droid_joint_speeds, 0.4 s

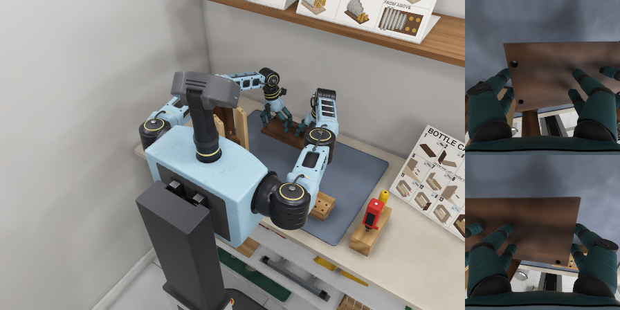R joints 82 -7 -93 23 -82 76 -61, 616 -10 178, 0 19 -98, -3 -98 -19, 90, tips 19 -53 131, 19 53 131, -19 53 131, -19 -53 131. L joints 86 20 -101 47 -74 73 -67, 618 149 178, 0 -19 -98, -2 -98 19, 90, tips 19 53 131, 19 -53 131, -19 -53 131, -19 53 131. Torso joints 855. Base. Camera -465 -546 1291, 53 47 -71, 60 -79 -8

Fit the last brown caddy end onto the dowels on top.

[0.00, 0.00, 0.00, 0.00, 0.00, 0.00, 0.00, 0.33, 0.000, 0.000, 0.000, 0.000, 0.002, 0.001, 0.000, 0.000, 0.000, 0.000, 0.000, 0.000, 0.00, 0.00, 0.00, 0.00, 0.00, 0.00, 0.00, 0.33, 0.000, 0.000, 0.000, 0.000, 0.000, 0.000, 0.000, 0.000, 0.000, 0.000, 0.000, 0.000, 0.000, -0.003, 0.011, 0.000]
